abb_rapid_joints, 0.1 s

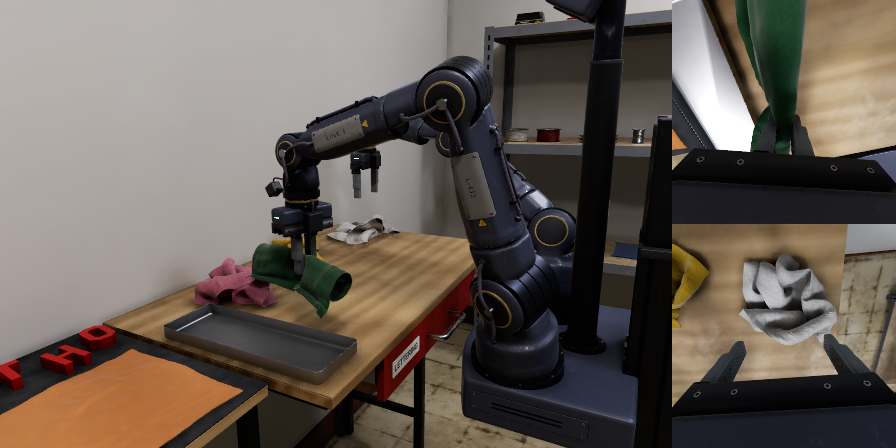R joints -1 50 -11 26 -11 102 -10, 623 -322 951, -1 0 -100, 1 -100 0, 100. L joints -21 15 -22 94 -15 73 -16, 441 265 911, 0 0 -100, -33 -94 0, 16. Torso joints 358. Base. Camera -106 1013 1219, 52 -82 -24, -85 -53 -3
T_ROB_R: MoveAbsJ [-0.5,50.2,-11.5,26.2,-11.2,101.8,-10.0], vmax, fine, tool0;
T_ROB_R: g_MoveTo 100.4;
T_ROB_L: MoveAbsJ [-20.6,14.7,-21.8,93.6,-15.5,72.9,-15.6], vmax, fine, tool0;
T_ROB_L: g_MoveTo 15.5;
Set_torso [357.9];
Set_base [0.0,0.0,0.0];

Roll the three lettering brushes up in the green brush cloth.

T_ROB_L: MoveAbsJ [-18.3,14.5,-23.5,92.6,-15.0,72.9,-14.4], vmax, fine, tool0;
T_ROB_L: g_MoveTo 10.0;
Set_base [-0.1,0.2,0.0];
